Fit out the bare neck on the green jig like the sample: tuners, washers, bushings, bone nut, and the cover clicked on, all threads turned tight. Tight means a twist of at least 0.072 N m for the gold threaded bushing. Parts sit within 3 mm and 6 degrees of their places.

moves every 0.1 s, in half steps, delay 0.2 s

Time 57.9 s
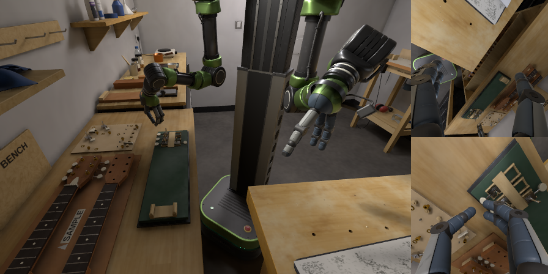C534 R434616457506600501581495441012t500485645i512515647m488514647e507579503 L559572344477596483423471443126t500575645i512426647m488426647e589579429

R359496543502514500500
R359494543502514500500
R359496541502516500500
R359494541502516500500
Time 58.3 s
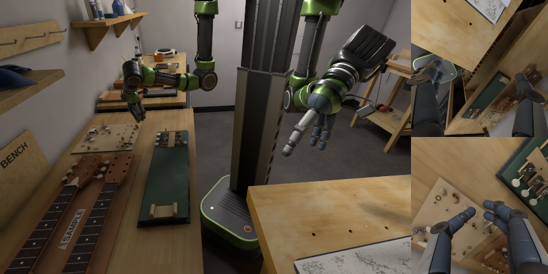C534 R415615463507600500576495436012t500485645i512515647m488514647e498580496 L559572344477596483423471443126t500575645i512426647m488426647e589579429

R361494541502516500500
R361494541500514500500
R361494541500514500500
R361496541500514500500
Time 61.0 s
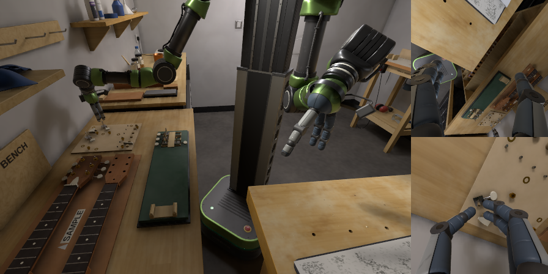C534 R362622478509600500562495422012t500485645i512515647m488514647e452566485 L558572344477596483423471443126t500575645i512426647m488426647e589579429

R502526500t500501500
R502520500
hold
R502504500
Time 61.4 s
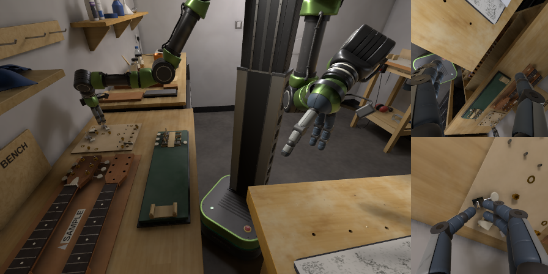C534 R362627477510600501562494422011t500485645i512514647m488513647e451566484 L558572344477596483423471443126t500575645i512426647m488426647e589579429

hold
Rt500504500i500495500m500496500
Rt500505500m500495500
Rt500505500i500494500m500495500
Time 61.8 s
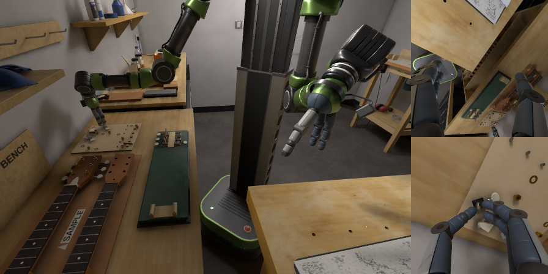C534 R362628477510600501562494422010t500486645i512514647m488513647e451566484 L558572344477596483423471443126t500575645i512426647m488426647e589579429

R502498502t500505500i500494500m500495500
Rt500505500i500495500m500495500
Rt500502499i500498499m500499499
Rt500504497i500496497m500498498
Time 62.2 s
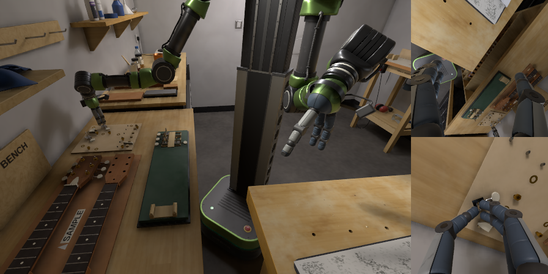C534 R362628477510600501562494422000t500491646i512508648m488507647e451566484 L558572344477596483423471443126t500575645i512426647m488426647e589579429

hold
Rt500506498i500493497m500497499
Rt500505499
Rt500504499
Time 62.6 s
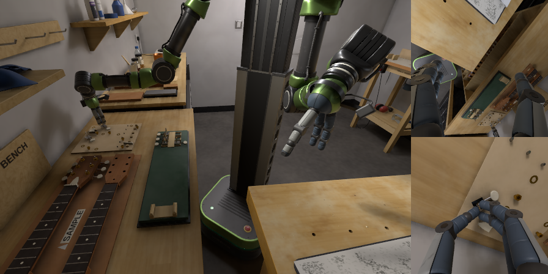C534 R362628477510600501562494422000t500493644i512508647m488505645e451566484 L558572344477596483423471443126t500575645i512426647m488426647e589579429

R502486500
R502464500
R506432498
R514398497
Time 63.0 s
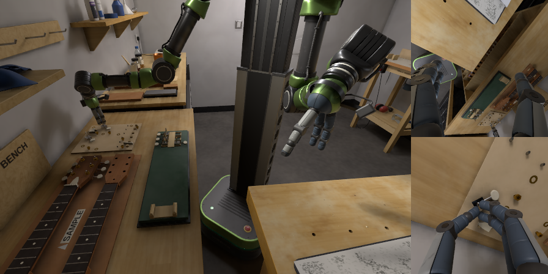C534 R362626477509600501562495422000t500493645i512508647m488504645e451566484 L558572344477596483423471443126t500575645i512426647m488426647e589579429

R541396489498494500500
R582422475500488500500
R619456463500482500500
R639480457500478500500
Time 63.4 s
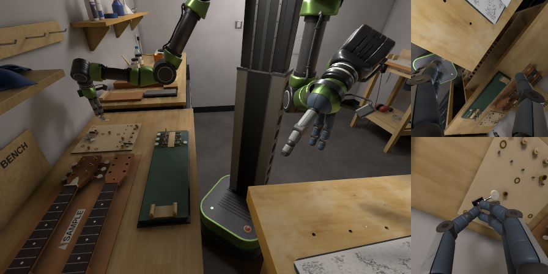C534 R366612476509600500564494423000t500493645i512508647m488504645e455568484 L558572344477596483423471443126t500575645i512426647m488426647e589579429

R647488455500476500500
R649494455500474498500
R649494453500474498500
R647496455500474498500
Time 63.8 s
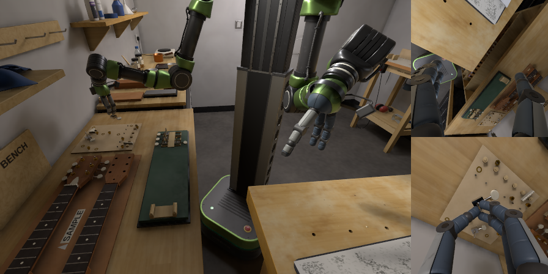C534 R388609468508600502573495432000t500493645i512508647m488504645e474576486 L559572344477596483423471443126t500575645i512426647m488426647e589579429

R647496455500476498500
R647496455498476498500
R647496453498476498500
R647496453498476498500
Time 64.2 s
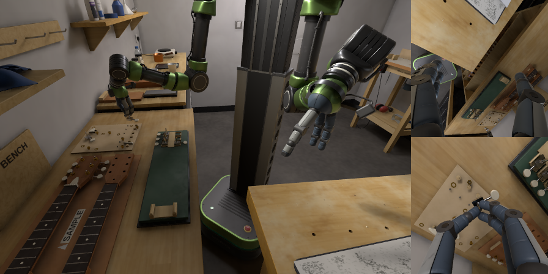C534 R411609461508600503582495443000t500493645i512508647m488504645e491579492 L559572344477596483423471443126t500575645i512426647m488426647e589579429

R647496455500474498500
R645496455500474498500
R645496455500474498500
R645496455498476498500
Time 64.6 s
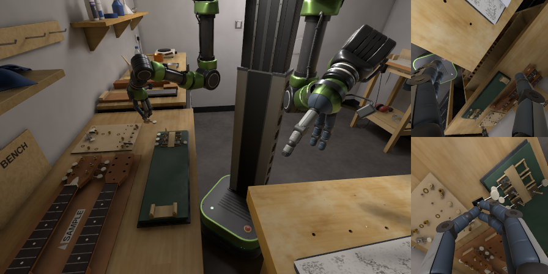C534 R432608454508600504588495453000t500493645i512508647m488504645e501580498 L559572344477596483423471443126t500575645i512426647m488426647e589579429

R641506457498478498500
R631522460500478498500
R604546468500482498500
R565566480
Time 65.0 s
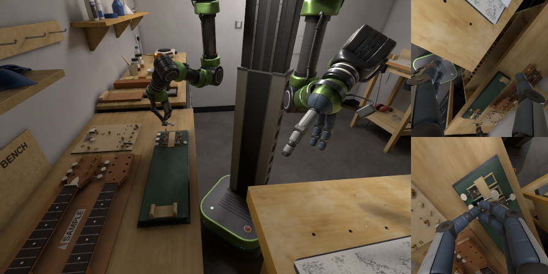C534 R454608447507600505594495465000t500493645i512508647m488504645e506578508 L559572344477596483423471443126t500575645i512426647m488426647e589579429

R531570490
R510556497
R502536500498500498500
R502520502
